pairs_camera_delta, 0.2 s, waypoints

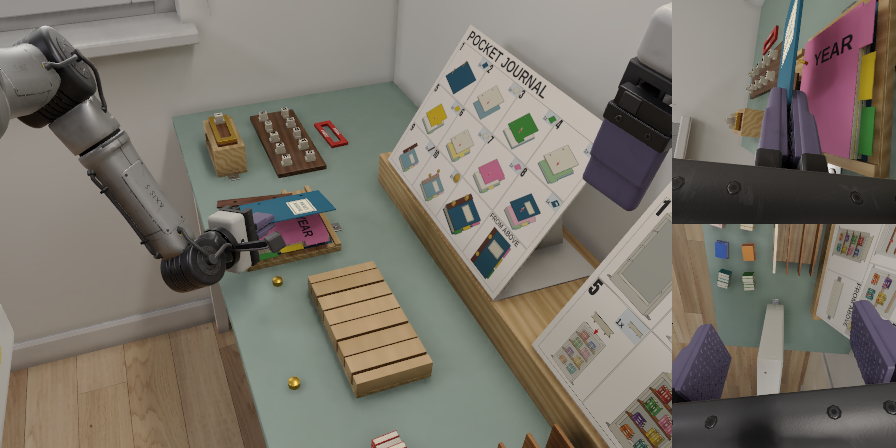R 219 -48 419, -6 70 71, 82 -37 43, 94. L -127 -4 1076, 50 -38 78, 9 92 39, 2. Base. Camera 768, 0 -78 -62

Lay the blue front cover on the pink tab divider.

R: position x=+0 y=+0 z=+0 | L: position x=-6 y=+9 z=+27 rotation rx=+3.7 ry=-1.2 rz=+1.0 grip=-2
